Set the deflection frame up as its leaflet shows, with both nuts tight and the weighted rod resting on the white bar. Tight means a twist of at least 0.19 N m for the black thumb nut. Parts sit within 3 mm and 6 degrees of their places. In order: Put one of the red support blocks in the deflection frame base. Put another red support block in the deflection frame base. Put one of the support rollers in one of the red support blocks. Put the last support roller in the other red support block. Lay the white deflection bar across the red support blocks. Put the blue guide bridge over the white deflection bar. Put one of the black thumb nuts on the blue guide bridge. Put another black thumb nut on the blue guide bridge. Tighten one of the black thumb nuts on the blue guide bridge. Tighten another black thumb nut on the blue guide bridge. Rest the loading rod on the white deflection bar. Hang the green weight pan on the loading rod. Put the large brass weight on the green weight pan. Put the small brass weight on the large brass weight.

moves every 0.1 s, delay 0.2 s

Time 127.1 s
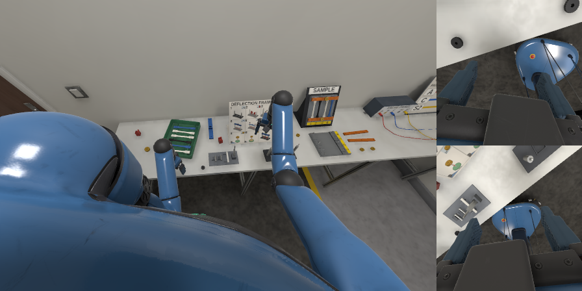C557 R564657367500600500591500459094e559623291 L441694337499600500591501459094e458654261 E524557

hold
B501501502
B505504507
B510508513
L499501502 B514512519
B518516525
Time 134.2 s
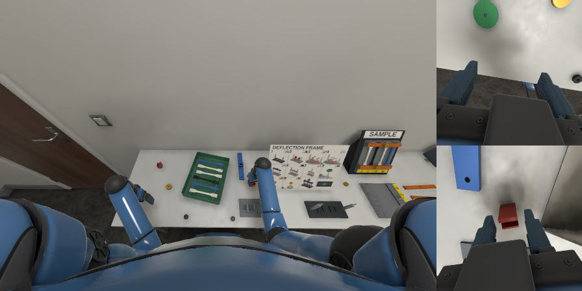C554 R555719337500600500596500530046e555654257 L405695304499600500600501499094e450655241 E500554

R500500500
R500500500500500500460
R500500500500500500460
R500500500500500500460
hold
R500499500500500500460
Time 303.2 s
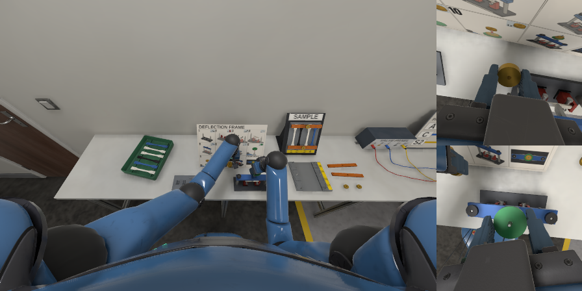C554 R552679339492595530597500526050e555655248 L519702360500600500600500500034e476636293 E500554

R500505500
R500504500
R500504500
R500504500
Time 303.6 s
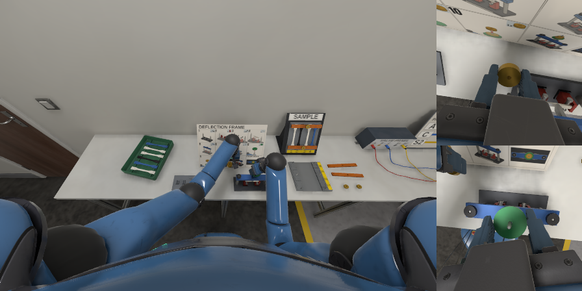C554 R552681339492595530597500526050e555655247 L519702360500600500600500500034e476636293 E500554

R500504500
R500505499
R500505499
R500504500
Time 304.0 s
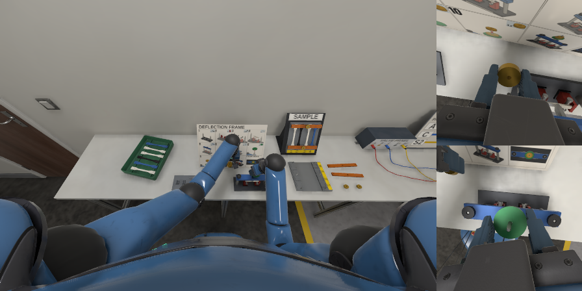C554 R552683339492595530597500526050e555655246 L519702360500600500600500500034e476636293 E500554

R500504500500500500515
hold
R500502499
hold
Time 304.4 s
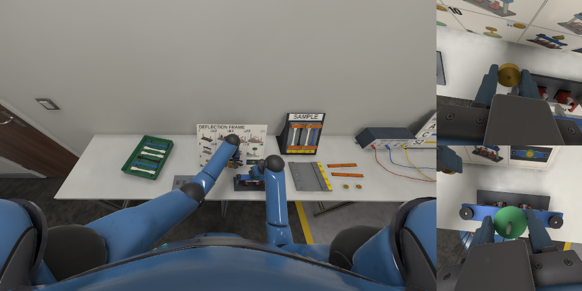C554 R552685339492595530597500526050e555655246 L519702360500600500600500500034e476636293 E500554

hold
hold
hold
hold
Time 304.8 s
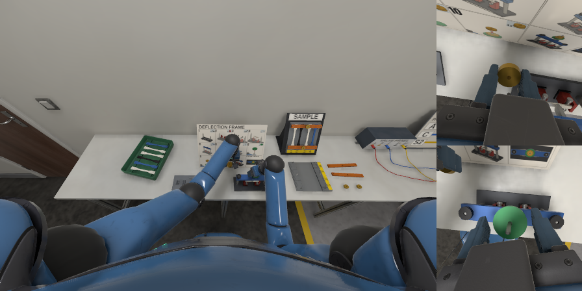C554 R552686339492595530597500526065e555655245 L519702360500600500600500500034e476636293 E500554

R500489502
R501480507500500500480
R504482520
R507487535 L501498500
R508492544 L506493497
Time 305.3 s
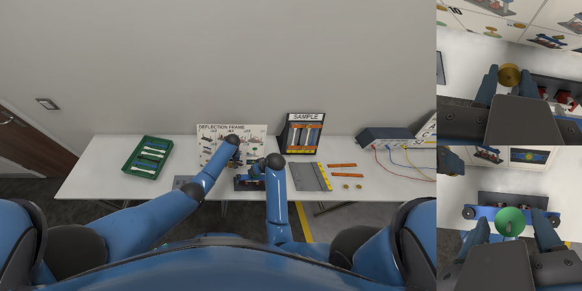C554 R552680342492595530597500526063e555655252 L519701360500600500600500500034e476636293 E500554

R509496548 L512486494
R514498548500501500500 L518478490
R519498545 L522472487
R528499538 L526467484
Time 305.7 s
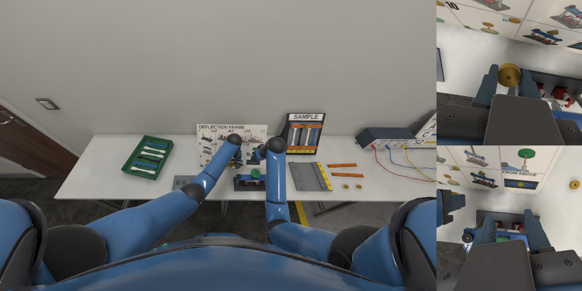C554 R556677361492595530597500525045e557651272 L523697358500600500600500500034e479636291 E500554

R538499529 L528465483
R545499517 L529465483499501500500
R549501508 L529466483500501500500
R549507501 L530467484502500498500
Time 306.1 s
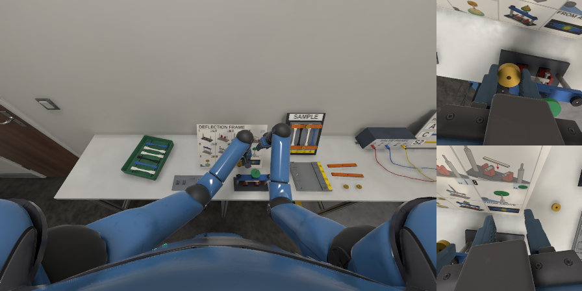C554 R573677377492595530597500525045e563645285 L536681350500600500600500500034e485634290 E500554

R546514497 L531469484504500495500
R538525496 L526476485502500497500
R530536497500501499500 L520485487498500502500
R521544498 L512498492497500503500
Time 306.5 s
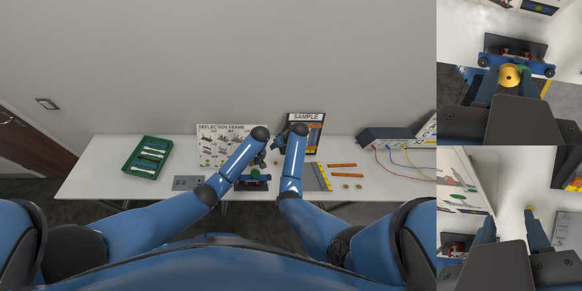C554 R593684377492595530597501525045e570644286 L549668344504600504600496500034e491632288 E500554

R513547499 L505507496497500502500
R506545499 L500507499
R503539499
R500530499
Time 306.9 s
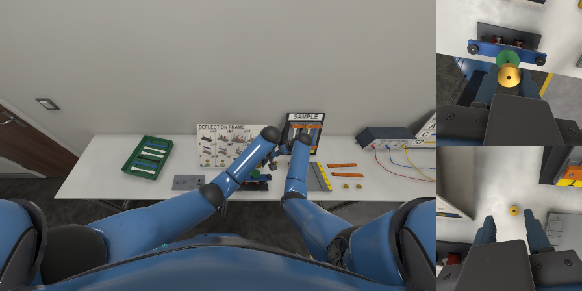C554 R600704376492595529597500524045e572644286 L552669341500600500600500500034e494629289 E500554

R499520499 L499499499500500501500
R499510500
hold
hold
